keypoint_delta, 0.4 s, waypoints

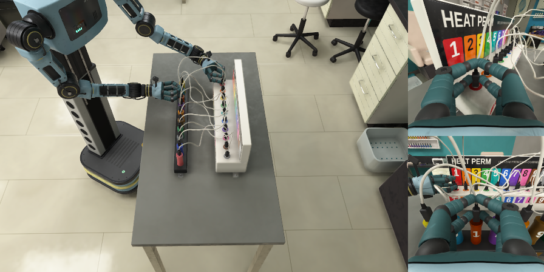R -120 1163 1094, 100 5 1, 1 -2 -100, 0, tips 18 -7 128, 19 6 128, -19 12 131, -19 -12 131. L 90 1177 1199, 60 5 -80, -80 -1 -60, 0, tips 18 8 128, 19 -2 127, -19 -12 131, -19 12 130. Base. Camera 1306, 0 82 58, 100 0 0

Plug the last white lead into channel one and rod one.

R500508500499503501499503501t500519489i500472480m500461473r500537474 L500503500499503500499503500t500480488i500527479m500540471r500461472 B500500500
